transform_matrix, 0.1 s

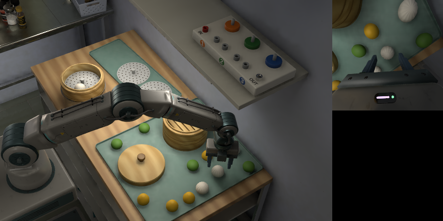R 667 -285 60, 0 1 -100, 79 -61 0, 62. Base. Camera -54 -1014 1442, 37 56 -74, 85 -53 2
matrix: 0.608 0.794 0.003 0.667 0.794 -0.608 0.007 -0.285 0.007 -0.002 -1.000 0.060; gripper: 0.062
base: 0.000 0.000 0.000

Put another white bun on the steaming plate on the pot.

matrix: 0.608 0.794 0.003 0.667 0.794 -0.608 0.006 -0.285 0.006 -0.001 -1.000 0.058
